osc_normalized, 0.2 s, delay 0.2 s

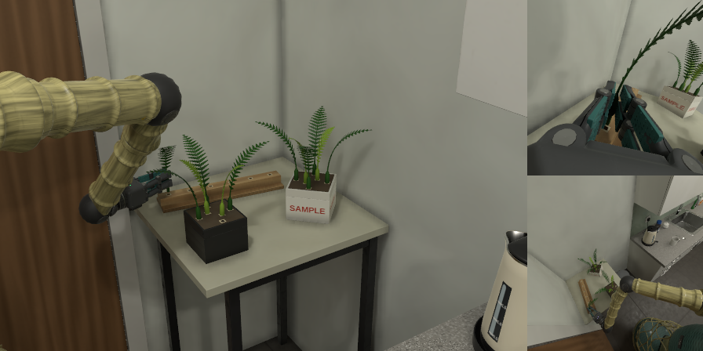R 795 164 94, 99 -10 3, -10 -99 -3, 12. Base. Camera -254 -1130 893, 68 59 -44, 64 -77 -3

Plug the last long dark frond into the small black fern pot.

[-0.029, -0.016, 0.048, -0.002, 0.024, 0.000, 0.99, 0.000, 0.000, 0.000]
